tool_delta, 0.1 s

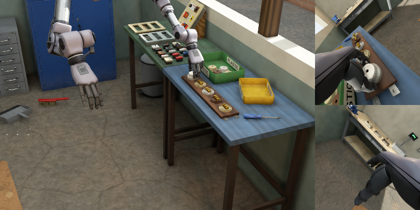R -252 734 1308, 0 100 0, 59 0 -81, 96, tips 15 -12 123, 26 105 124, 5 106 125, -16 106 122, -40 102 103. L 206 1013 2099, 1 100 1, -31 0 95, 61, tips 15 -9 124, 24 -85 126, 5 -85 125, -11 -40 66, -27 -38 59. Base. Camera 1820, 0 50 86, 100 0 0

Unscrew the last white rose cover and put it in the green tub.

R500500500 L500499499500501540499t500501500i500500500m500500500r500500499l500500500
